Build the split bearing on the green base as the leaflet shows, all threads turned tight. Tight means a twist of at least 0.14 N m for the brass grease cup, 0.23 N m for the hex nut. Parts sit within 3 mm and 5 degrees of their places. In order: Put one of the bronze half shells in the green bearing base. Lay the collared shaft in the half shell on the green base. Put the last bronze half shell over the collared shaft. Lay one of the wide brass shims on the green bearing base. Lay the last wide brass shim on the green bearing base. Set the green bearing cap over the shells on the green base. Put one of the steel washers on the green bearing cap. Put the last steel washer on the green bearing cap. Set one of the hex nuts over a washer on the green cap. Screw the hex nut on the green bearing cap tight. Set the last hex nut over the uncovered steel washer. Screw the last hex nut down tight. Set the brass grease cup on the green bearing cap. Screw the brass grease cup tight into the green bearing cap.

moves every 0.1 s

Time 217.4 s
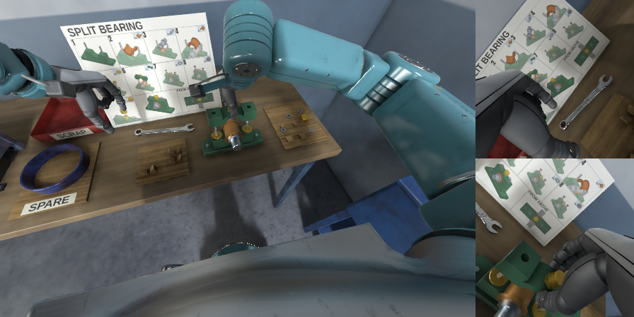C558 R494574337505600502473500596034t515522624i521572625m504572626e569545318 L425567322500600500500500400040t516491624i515416626m506457574e371534250

R500502500
R500503500
R500503500
R500503499
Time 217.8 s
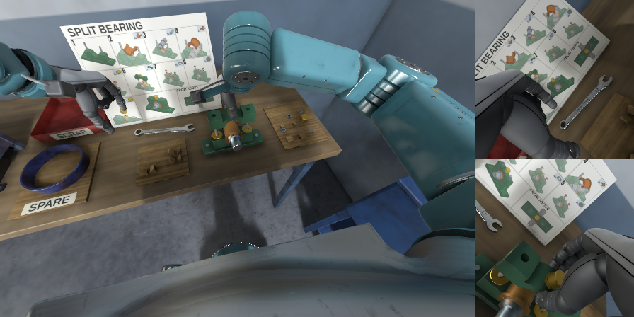C558 R494577337506600502473499596034t515522624i521572625m504572626e569546318 L425567322500600500500500400040t516491624i515416626m506457574e371534250

R500502499
R500502500
R500502500
R500503500
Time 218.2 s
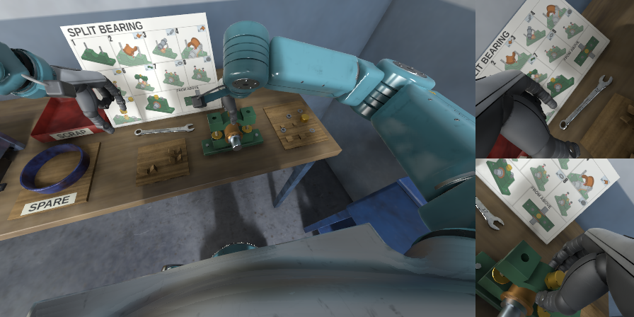C558 R494579337506600502473499596034t515522624i521572625m504572626e569548317 L425567322500600500500500400040t516491624i515416626m506457574e371534250

R500503499
R500502499
R500502499
R500502500
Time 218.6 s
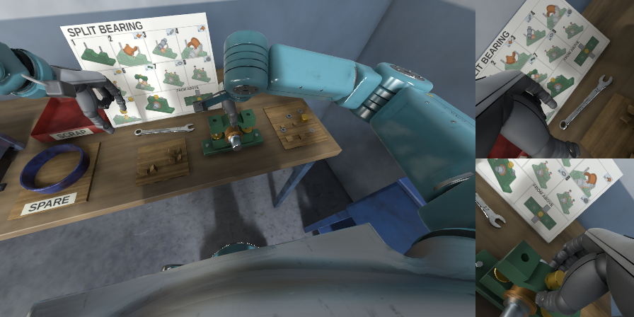C558 R494581337506600502473499596034t515522624i521572625m504572626e570549317 L425567322500600500500500400040t516491624i515416626m506457574e371534250

R500503500
R500503500
R500503499
R500502499
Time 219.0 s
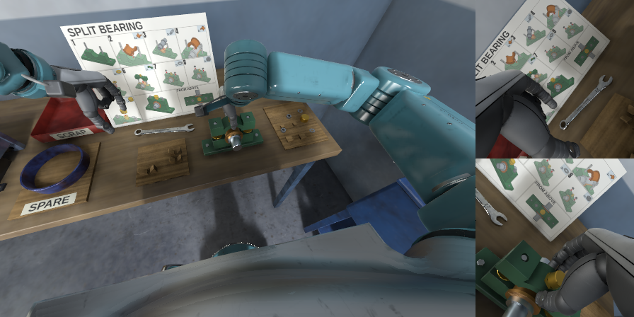C558 R494584337506600502473499596034t515522624i521572625m504572626e570551317 L425567322500600500500500400040t516491624i515416626m506457574e371534250

R500502499
R500502500
R500502500
R500503500
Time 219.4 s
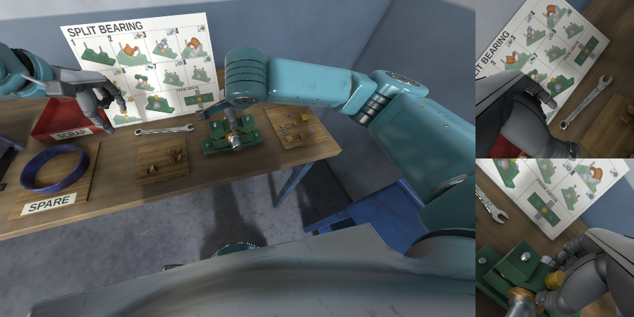C558 R494586337506600502473499596034t515522624i521572625m504572626e570552316 L425567322500600500500500400040t516491624i515416626m506457574e371534250

Re500499501
R500499499
hold
hold
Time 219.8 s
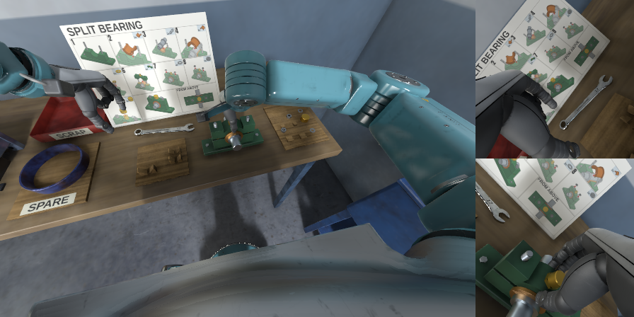C558 R494587337506600503473499596034t515522624i521572625m504572626e570552316 L425567322500600500500500400040t516491624i515416626m506457574e371534250

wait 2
R500500500t502518496i500488497m500493498
Rt500506499i500496499m500498499
R500500500t500499500i500501500m500501500
Rt500499500i500502500m500502500
